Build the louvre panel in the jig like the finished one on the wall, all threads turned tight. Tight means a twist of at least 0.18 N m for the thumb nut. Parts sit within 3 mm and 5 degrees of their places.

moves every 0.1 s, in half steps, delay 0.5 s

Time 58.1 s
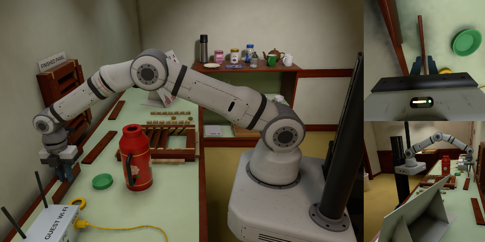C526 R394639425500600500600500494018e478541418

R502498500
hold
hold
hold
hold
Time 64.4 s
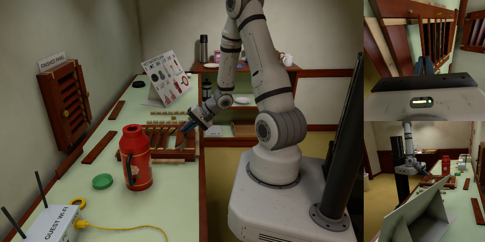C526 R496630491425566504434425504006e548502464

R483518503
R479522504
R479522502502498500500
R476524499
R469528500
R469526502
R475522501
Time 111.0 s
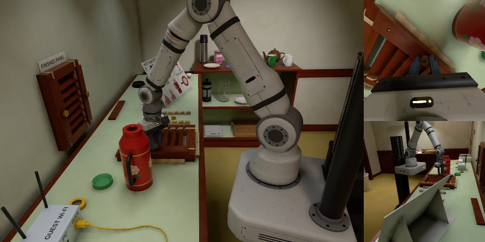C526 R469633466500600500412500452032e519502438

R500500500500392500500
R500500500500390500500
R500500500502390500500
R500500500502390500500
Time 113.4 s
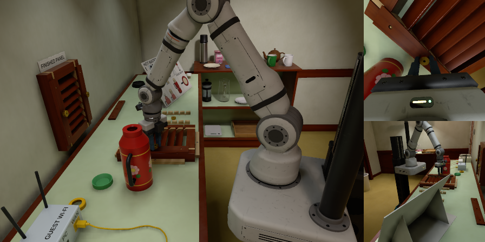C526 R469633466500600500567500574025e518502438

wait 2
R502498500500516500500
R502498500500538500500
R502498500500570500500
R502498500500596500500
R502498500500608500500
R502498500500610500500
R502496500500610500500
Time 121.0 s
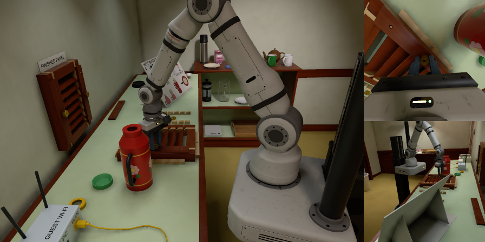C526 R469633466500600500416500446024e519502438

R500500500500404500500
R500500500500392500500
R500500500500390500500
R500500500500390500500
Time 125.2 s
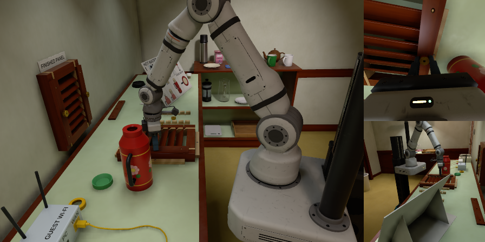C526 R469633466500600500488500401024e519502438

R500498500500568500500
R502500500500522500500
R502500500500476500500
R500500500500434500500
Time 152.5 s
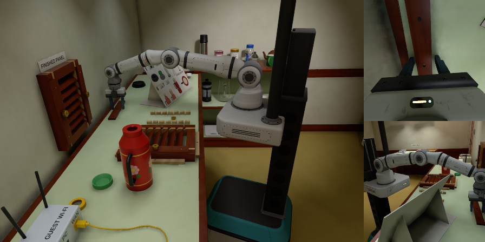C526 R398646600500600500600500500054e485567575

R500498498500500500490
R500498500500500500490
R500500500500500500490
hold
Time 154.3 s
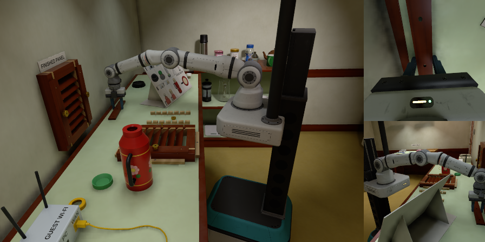C526 R398644600500600500600500500041e485566575

R563482437500464500500
R565490437500464500500
R565494437500464500500
R568494436500464498500
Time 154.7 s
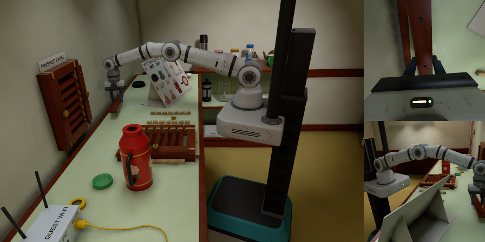C526 R401631598500600500599500514041e489549572

R566494435500464498500
R565494437498464498500
R565492437498462500500
R565492437500464500500
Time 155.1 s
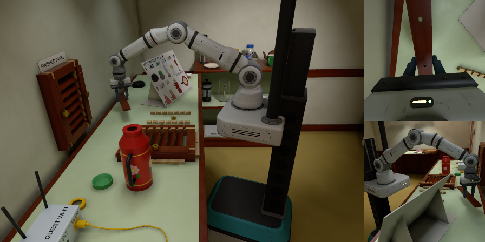C526 R416628583499600500590501543041e498529565

R566492435500464500500
R565494437500464498500
R565494437498464498500
R565494437498464500500
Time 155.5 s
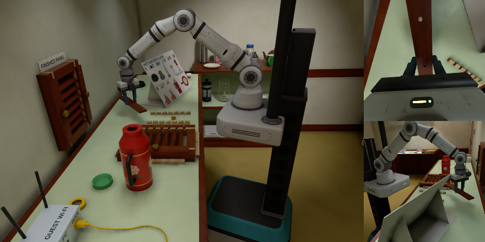C526 R428627571500600500577500564041e507517558

R565492437500464500500
R565492437500464498500
R563494437500462498500
R563496437498464500500
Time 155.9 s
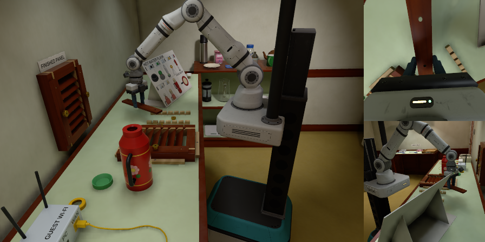C526 R444626555500600500554500584041e515508551

R559500436498466500500
R551508439500468500500
R532516451500478498500
R517520467498490498500
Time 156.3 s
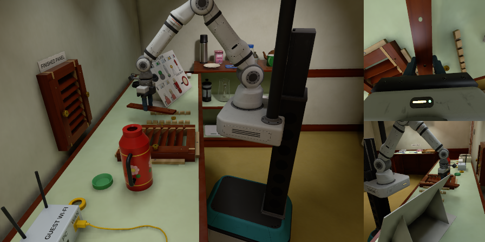C526 R458624542500600501529499596041e524501545

R505514483498496500500
hold
hold
hold
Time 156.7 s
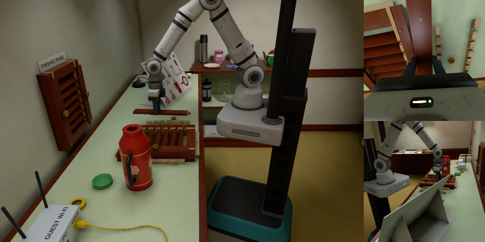C526 R468626530500600501508499600041e529498539

hold
hold
hold
hold
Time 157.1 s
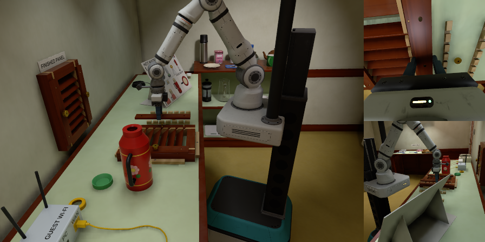C526 R469628527500600500505500600041e528499538

hold
R497500483
R496502467
R497506463502500500500
R498508471
R499512484
R499514494
R500514500
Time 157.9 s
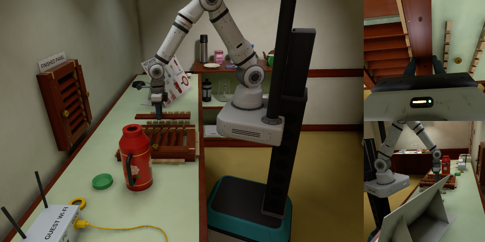C526 R469628524500600500506500600041e527500536

R500512500
hold
hold
hold
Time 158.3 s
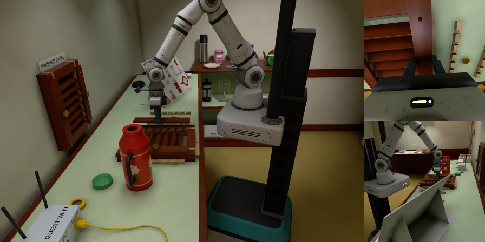C526 R468631519500600501506499600041e526501534

R500510502
R500518500
R502520500
R502516500
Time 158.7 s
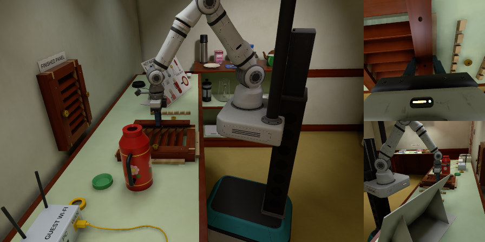C526 R468632519500600501506499600041e524502533

R500510500
hold
hold
hold
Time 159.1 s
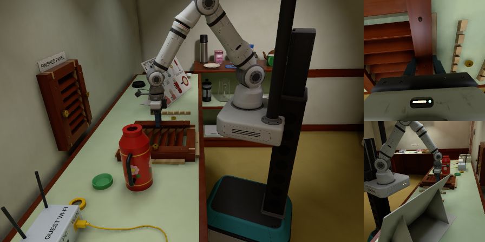C526 R468635519500600501506499600041e523503533

R500500500500500500511
hold
hold
hold
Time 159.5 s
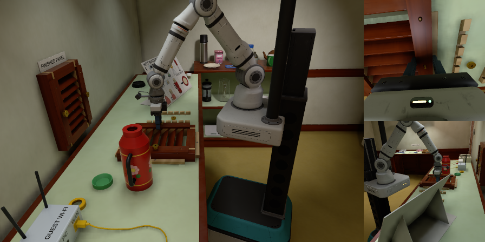C526 R468637519500600500506500600041e522504533

hold
hold
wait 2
R500474500500502500500
R501448504500504500497
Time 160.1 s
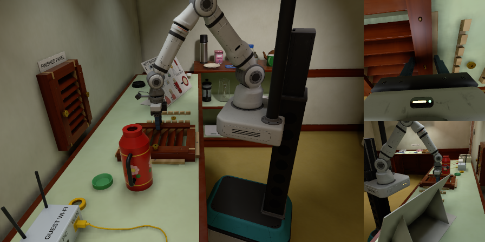C526 R468637519500600501506499600052e522504533

R511436527500514500500
R523446551500526500500
R533476574500532500500
R538504589500532500500
R540514596500532500500
R540510597500532500500
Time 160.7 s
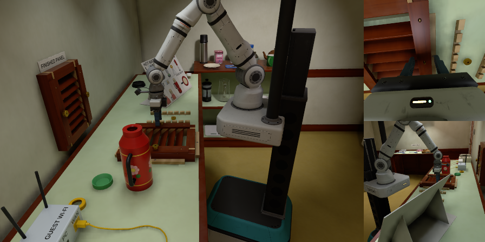C526 R469628522500600501510499599049e528500535

R539510593500532498500
R534512586502528498500
R525520562502522500500
R514524533502514500500
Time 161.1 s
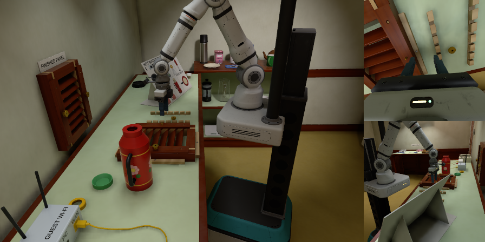C526 R476626539500600500534500594049e534495544

R506518511500508500500
hold
R502500500
hold
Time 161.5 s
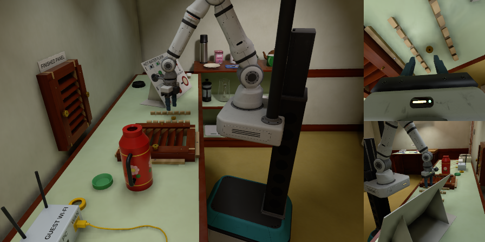C526 R484629557500600500552500585049e536494552

hold
hold
hold
hold
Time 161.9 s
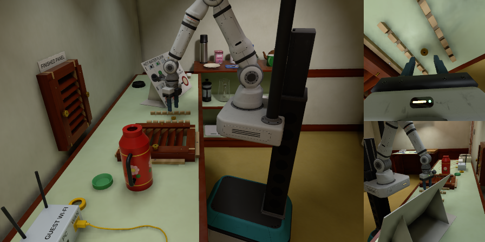C526 R485632558500600500555500583049e534495553

hold
R500520500500500500489
R498540502
R498550502500498498500
R500548500
R500542498
R500532500
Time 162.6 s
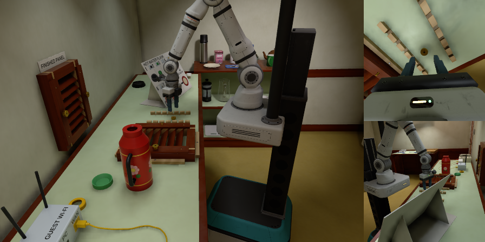C526 R485633558500600500555500583049e533496553

R500518500
hold
hold
R500498500502500502462
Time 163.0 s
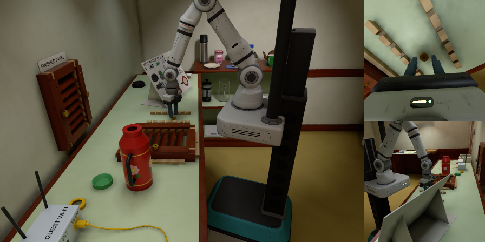C526 R484643558501600500554499584038e524502554

hold
R500498500500500500500
hold
hold
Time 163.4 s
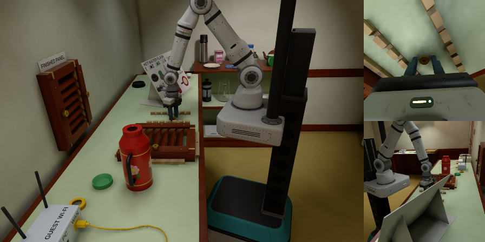C526 R484646558501600500554500584038e522503554

hold
hold
hold
R500474500
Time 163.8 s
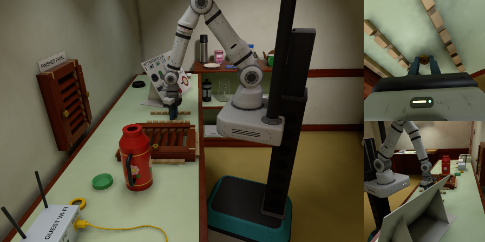C526 R484646558500600500555500584025e522503554

R498444498500498500500
R497422483500484500500
R493418462500470500500
R484436434500464500500
R478458412500464498500
R477474400500464498500
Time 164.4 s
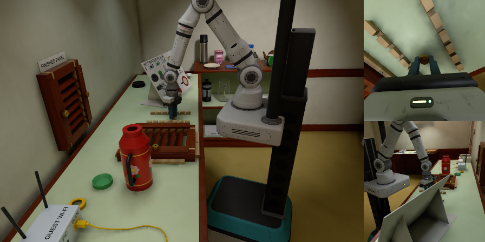C526 R484638558500600500553500585024e527499553

R477480398498464500500
R479482400498464500500
R479488408498466500500
R483502431498478500500
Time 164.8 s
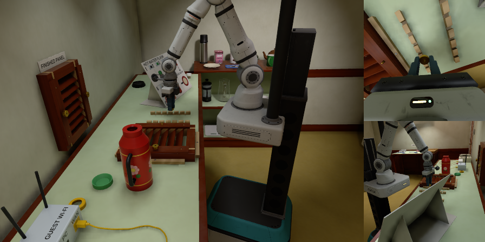C526 R480626543500600501529498596024e536494546

R492514460498490500500
R495514485
R499506496
R500500500500500502500
